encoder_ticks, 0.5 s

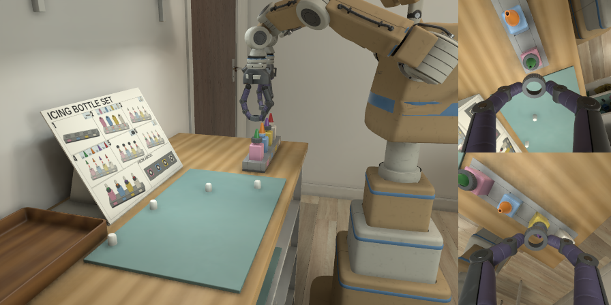R joints 126 -8 -132 67 -57 48 -133, 465 -89 186, 0 1 -100, 51 -86 0, 30, tips 0 -22 146, 0 25 146. L joints 121 -8 -123 60 -72 43 134, 465 87 185, -1 0 -100, -93 38 1, 29, tips 0 23 146, 0 -23 146. Torso joints 462. Base. Camera 280 1209 425, 22 -93 -30, -97 -24 0
3481,1952,544,2814,1398,2595,532,30,0,-22,146,0,25,146,3420,1959,648,2731,1225,2535,3572,29,0,23,146,0,-23,146,462,0,0,2048

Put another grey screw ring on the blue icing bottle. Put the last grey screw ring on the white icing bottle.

3481,1947,542,2809,1398,2599,532,15,0,-15,144,0,14,143,3420,1964,650,2736,1226,2532,3572,14,0,15,144,0,-12,143,462,-7,-83,2030
